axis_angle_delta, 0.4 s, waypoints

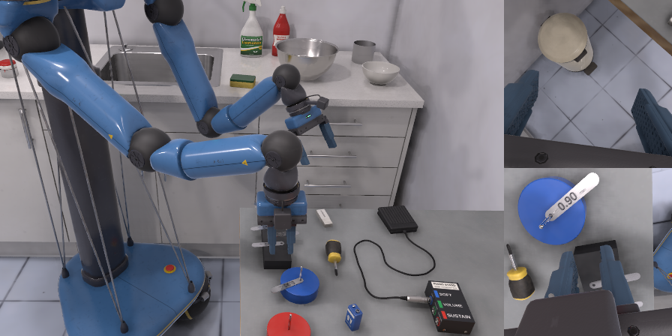R 711 -161 935, 6 2 -100, -84 -54 -6, 26. L 612 227 946, 52 1 -85, -34 -92 -22, 94. Camera 1013 -788 1545, -44 73 -52, 84 54 4

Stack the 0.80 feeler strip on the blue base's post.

right position: -1.0 3.1 0.0; rotation: -0.05 -0.02 1.00 27.0
left position: 0.0 0.0 0.0
